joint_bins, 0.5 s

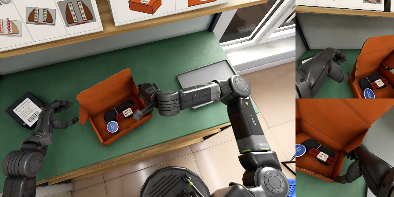R joints 95 35 -69 111 56 -98 75, 533 -115 938, 2 5 -100, 99 -13 2, 77, tips 13 -1 124, 21 91 125, 4 91 125, -13 91 122, -27 92 108. L joints 104 51 -80 88 100 -42 39, 633 147 1025, 6 -68 -73, -98 11 -19, 44, tips 15 -17 124, 21 -76 126, 4 -76 125, -12 -77 122, -27 -79 109. Torso joints 177. Base. Camera 308 65 1652, 29 -26 -92, -61 -79 3

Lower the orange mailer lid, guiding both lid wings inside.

128 128 128 128 128 128 128 164 129 132 127 127 128 128 128 128 128 128 128 128 128 128 128 133 126 128 127 127 124 132 117 128 128 128 128 128 128 128 128 128 128 128 128 128 128 128 128 128 128 128
